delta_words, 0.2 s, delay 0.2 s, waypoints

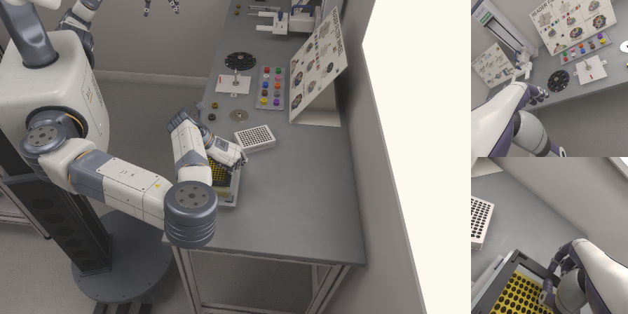R -15 784 641, 7 100 1, 99 -7 -13, 4, tips 18 33 106, 19 59 108, 6 45 62, -10 42 56, -22 42 51. L -284 597 1261, 0 100 0, -98 0 -22, 96, tips 15 12 123, 21 -106 124, 4 -106 125, -13 -107 122, -28 -104 102. Base. Camera 869, 0 75 66, 100 0 0

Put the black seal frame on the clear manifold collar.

R down 4 near 2 tipaway 0 close 4t500508496i501492495m500499501r500500500l501499500 L right 0 B500500500
